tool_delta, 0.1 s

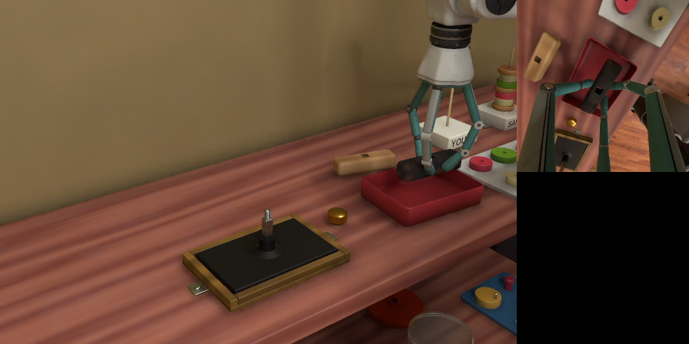R 288 455 930, 0 100 0, 46 0 -89, 32, tips 0 -27 199, 15 13 197, -16 12 197. Camera 526, 0 45 89, 100 0 0

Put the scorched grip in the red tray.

R501501506500500500485t500516496i495488497m506489497
